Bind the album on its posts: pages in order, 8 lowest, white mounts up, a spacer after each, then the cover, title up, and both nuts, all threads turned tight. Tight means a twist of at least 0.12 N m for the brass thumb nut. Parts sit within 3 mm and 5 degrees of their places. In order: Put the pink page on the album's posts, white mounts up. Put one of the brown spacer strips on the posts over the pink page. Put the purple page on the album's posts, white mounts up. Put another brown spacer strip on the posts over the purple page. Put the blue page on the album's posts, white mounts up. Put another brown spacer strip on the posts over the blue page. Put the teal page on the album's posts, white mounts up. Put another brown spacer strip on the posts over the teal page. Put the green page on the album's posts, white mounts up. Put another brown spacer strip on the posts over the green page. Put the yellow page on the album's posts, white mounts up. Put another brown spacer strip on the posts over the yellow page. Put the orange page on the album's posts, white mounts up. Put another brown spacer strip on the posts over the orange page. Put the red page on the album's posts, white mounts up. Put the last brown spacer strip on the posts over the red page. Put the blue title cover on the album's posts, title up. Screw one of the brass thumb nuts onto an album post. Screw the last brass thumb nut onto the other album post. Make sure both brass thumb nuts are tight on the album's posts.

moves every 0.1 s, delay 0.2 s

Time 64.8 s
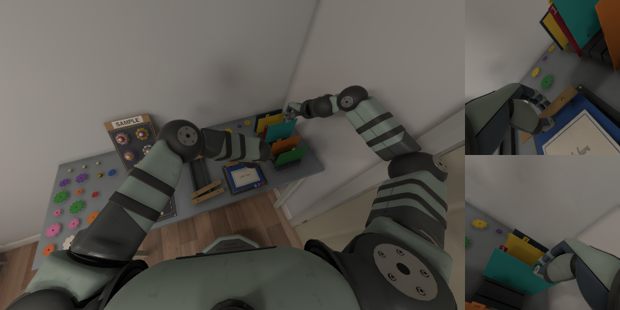C558 R555625375478597504491494599000t512534604i514543605m506536555r492534550e604583291 L510657342504600500535499406018t512477604i520447606m506447605r491466552e471566300 E494557

Rm500501499r500501498 L499504499501500500500
L499508499t501497500m500501500e500511500
R498499498 L499513499t500499500i500501500e500516501
R497498498 L498515499t500501500i500499500m500499500e499517501
R492498497m500501500r500501499 L499510499e499515500
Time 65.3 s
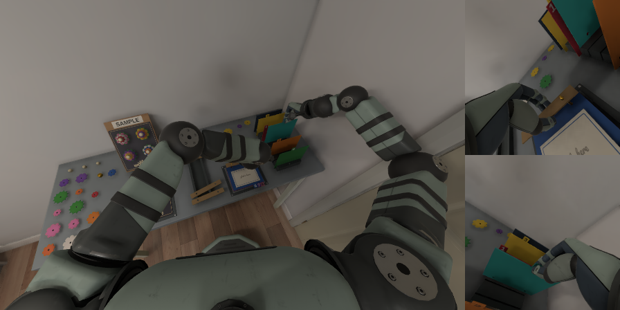C558 R555625375478598504491494599000t512534604i514543605m506537553r492535548e604583291 L510659342504600501535500406018t512477604i520447606m506446605r491466552e471568300 E494557

R487498494501500500500 L499504499t500501500i500499500m500499500e499509500
R481496492 Lt500501500i500498500m500499500e499505500
R476495489 L499497498t500503500i500497500m500497500
R468495486501499500500 L499491498i500495500m500496500r500500501
R461494484501499501500e488504511 L496482499t501500500i500497500m500499500r500500502
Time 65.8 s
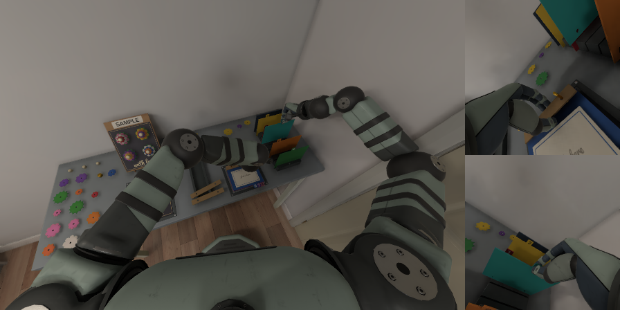C558 R551625373478597505491493599000t512534604i514543605m506538553r492536546e603583291 L510664342504600501535500406021t512479604i520446606m506445605r491466552e470574300 E494557

R454493482 L486471501500500501500t500501500i500497500m500498500r500500503
R449492480501500501500e479496519 L474465502
R450492479502500500500e479492519 L460470504m500498500
R457495478504500501500e484491514 L450482505e458476506
R472500477509500503500 L444493507499501501500e458480503
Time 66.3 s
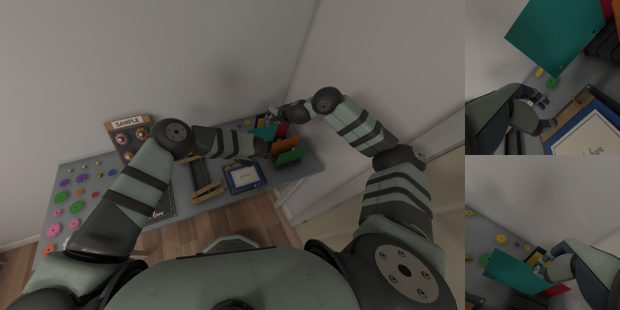C558 R530622365477597506491492599000t512534604i514543605m506538553r492536546e596583298 L504653343503600501535500406027t512481604i520441606m506442605r491466555e463566302 E494557

R488505476515500505500 L443499507
R499508475517500506500 L444503506
R501508476517500506500 L448505505500500501500
R501506480515500505500 L456507504
R500505484512500504500e518521471 L466507503500500501500
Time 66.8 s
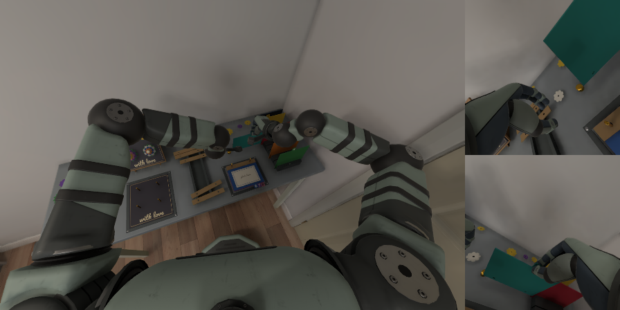C558 R518623354471593524492473596000t512534604i514543605m506538553r492536546e599585296 L477649347502600500535499406029t512481604i520441606m506441605r491466555e441556304 E494557

R499504487510500503500e511524475 L472508503
R500504488509500503500e505527478 L473508503500501501500
R500503489510500504500e501529480 L477508502
R501504488511500504500e495533481 L483508501
R501505487511500504500e491534482 L488509500
